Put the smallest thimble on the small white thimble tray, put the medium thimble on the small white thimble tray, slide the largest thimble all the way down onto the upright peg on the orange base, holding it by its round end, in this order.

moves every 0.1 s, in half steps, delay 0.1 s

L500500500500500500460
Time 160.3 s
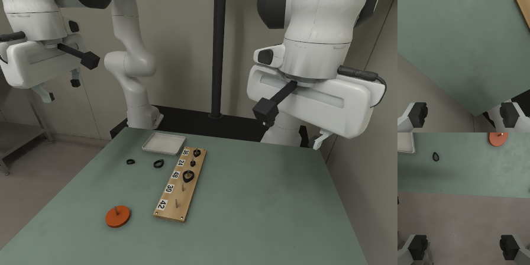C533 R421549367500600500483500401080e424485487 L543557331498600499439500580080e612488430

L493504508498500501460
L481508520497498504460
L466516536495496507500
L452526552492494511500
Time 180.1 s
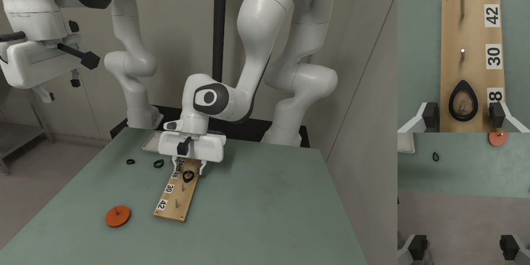C533 R421549367500600500483500401080e424485487 L492616368487583446403500524056e570490421

L500510500
L500506500
hold
hold
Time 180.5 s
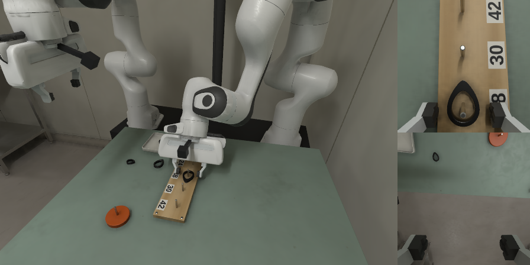C533 R421549367500600500483500401080e424485487 L492617368487583446403500524056e569491419

L500500500500500500460
L500500500500500500460
L500500500500500500460
hold
L500500500500500500460
L500500500500500500466
L500496500
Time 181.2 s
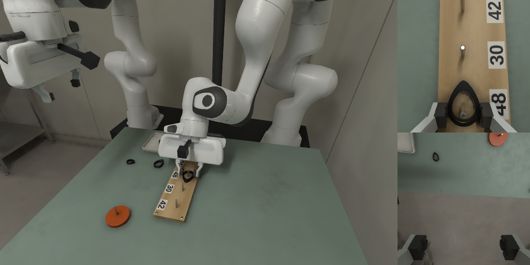C533 R421549367500600500483500401080e424485487 L492617368487583446403500523034e569491419

L500484500
L500468500
L500456500
L496448497
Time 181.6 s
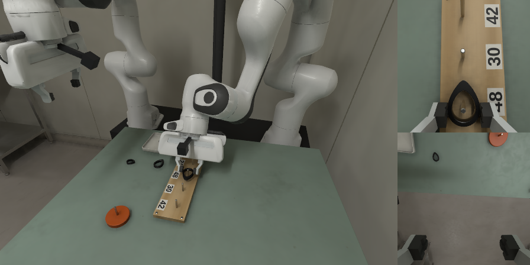C533 R421549367500600500483500401080e424485487 L492614368487583446403500524034e571490421

L476456483500504500500
L455470466500510500500
L442484452500514500500
L436486449498516501500
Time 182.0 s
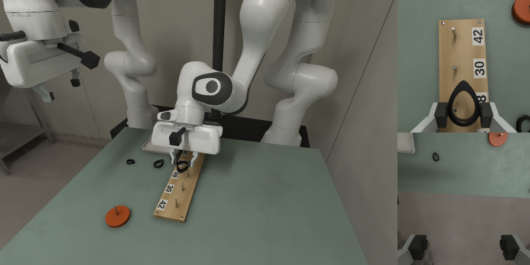C533 R421549367500600500483500401080e424485487 L486605364485583447404501527034e573489424

L431492449499518503500
L431496449499518503500
L433500448499518503500
L430502447499520503500
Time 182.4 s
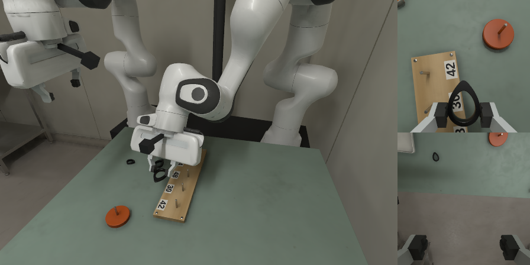C533 R421549367500600500483500401080e424485487 L472603353479583449408501539034e566494414

L430506447498520501500
L434508450498518501500
L440512453499516503500
L449514458499512503500
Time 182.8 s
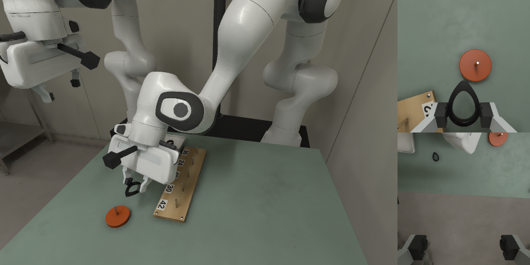C533 R421549367500600500483500401080e424485487 L457604341472583453415501552034e559502403

L462514472499508503500
L474512483499506503500
hold
hold
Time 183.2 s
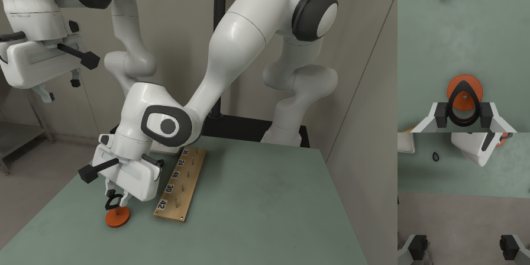C533 R421549367500600500483500401080e424485487 L448607335468583455419500558034e555510396

hold
hold
L498516501
L498532501
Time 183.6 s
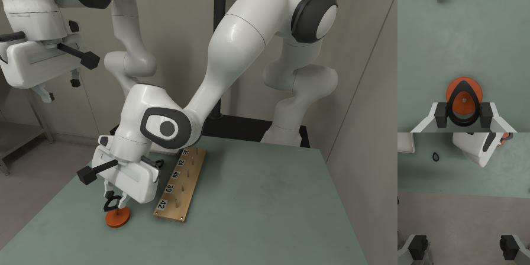C533 R421549367500600500483500401080e424485487 L448607334467583455419500559034e554510396

L498542501
L500538500
L500530500
L500522500
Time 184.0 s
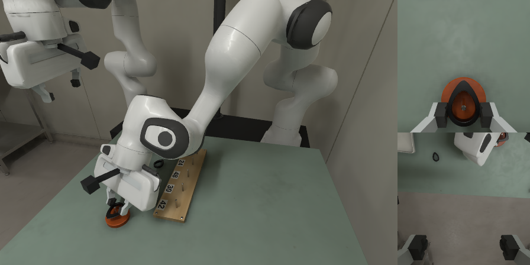C533 R421549367500600500483500401080e424485487 L448615334467583455419500559034e551514394

hold
L500502500
hold
hold
L500502500500500500540
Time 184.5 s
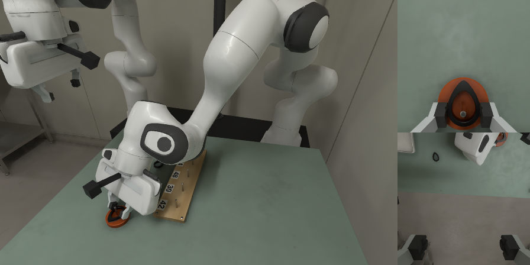C533 R421549367500600500483500401080e424485487 L448617334467583455419500559034e550515393

L500502500500500500540
L500500500500500500540
L500500500500500500540
L500500500500500500536
hold
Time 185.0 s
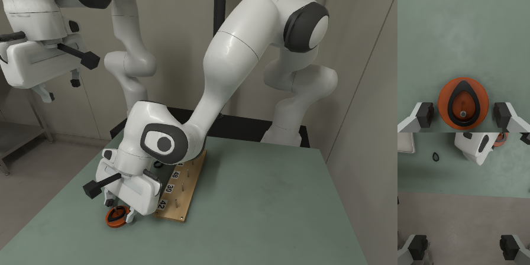C533 R421549367500600500483500401080e424485487 L448618334467583455419500559074e550515393

hold
hold
L500498500
L500486500
L500472500
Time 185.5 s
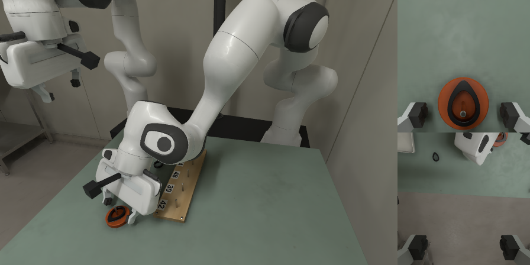C533 R421549367500600500483500401080e424485487 L448617334467583455419500559080e550515393

L503456501
L506446504496500502500
L520438515494500505500
L535436527490500507500
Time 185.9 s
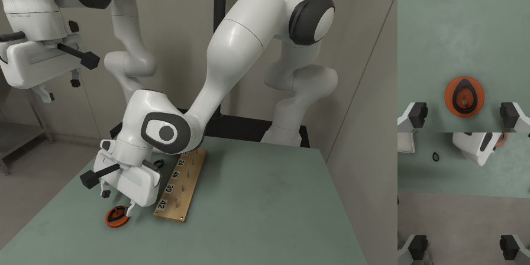C533 R421549367500600500483500401080e424485487 L448609335467582454419500559080e554510396

L549438532486500509500
L551446538486500509500
L548456535488500508500
L538464528492500506500
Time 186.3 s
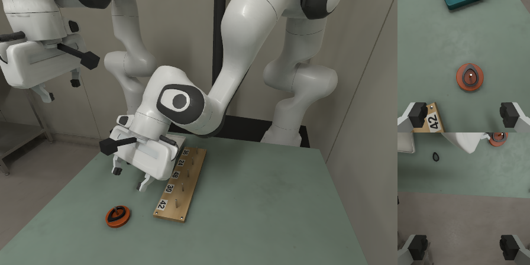C533 R421549367500600500483500401080e424485487 L458595342461575446419500559080e561499407

L527474518496500502500
L517484512498500501500
L509494505
hold
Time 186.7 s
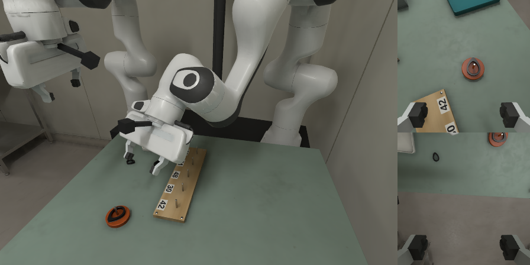C533 R421549367500600500483500401080e424485487 L464589346458571443419500559080e567493414

hold
L500500500
hold
hold
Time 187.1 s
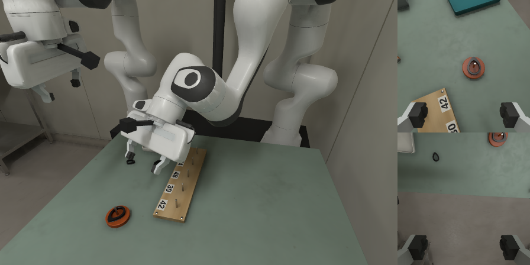C533 R421549367500600500483500401080e424485487 L465589347458571443419500559080e567493415

hold
hold
hold
hold
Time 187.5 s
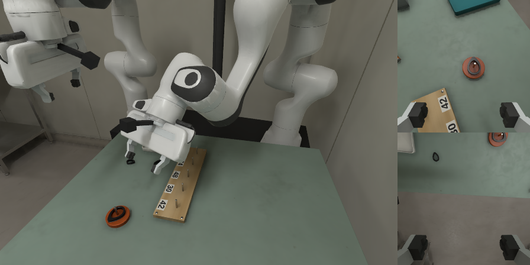C533 R421549367500600500483500401080e424485487 L465588347458571443419500559080e567493415

hold
hold
hold
hold
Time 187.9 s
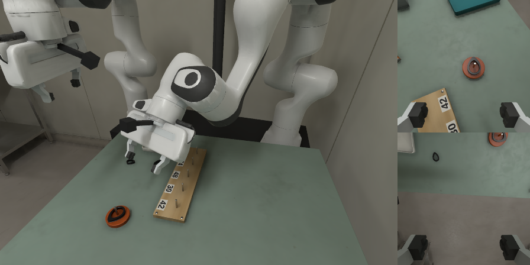C533 R421549367500600500483500401080e424485487 L465588347458571443419500559080e567493415

done
